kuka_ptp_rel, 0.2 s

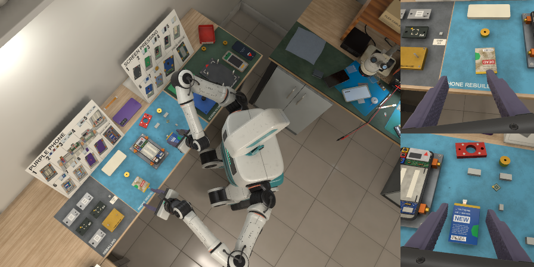R joints 123 20 -113 133 -89 96 154, 368 -179 838, 40 -45 -80, -75 -66 0, 67. L joints 116 49 -109 113 -95 49 32, 544 111 886, 51 -39 -77, -60 -80 0, 67. Torso joints 196. Base. Camera 476 314 2499, -14 -28 -95, -97 22 8

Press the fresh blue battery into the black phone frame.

R: PTP_REL {A1 -0.62, A2 -0.24, A3 -0.54, A4 0.19, A5 -0.78, A6 -0.27, A7 0.65}
L: PTP_REL {A1 0.02, A2 -0.01, A3 0.01, A4 0.03, A5 -0.02, A6 0.02, A7 0.05}
